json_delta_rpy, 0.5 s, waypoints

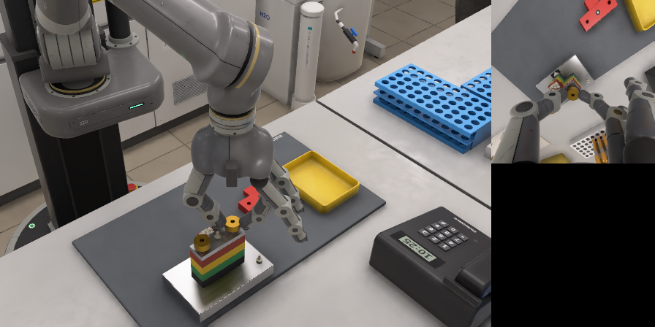R 698 27 133, 0 0 -100, 53 85 0, 18, tips 0 -22 176, 30 99 175, 0 19 177, -30 99 175. Base. Camera 1232 -297 769, -64 41 -65, 53 85 2

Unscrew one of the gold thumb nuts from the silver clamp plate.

{"arm": {"position": {"x": 0.1, "y": 0.0, "z": -0.3}, "rotation": {"roll": -0.1, "pitch": 0.1, "yaw": -53.2}, "grip": 0.19, "thumb": {"thumb_x": 0.0, "thumb_y": -4.7, "thumb_z": 0.1}, "index": {"index_x": 0.0, "index_y": -0.3, "index_z": 0.1}, "middle": {"middle_x": 0.0, "middle_y": 5.5, "middle_z": 0.4}, "ring": {"ring_x": 0.0, "ring_y": -0.2, "ring_z": 0.1}}, "base": {"forward": 0.1, "left": 0.0, "turn_left": 0.0}}
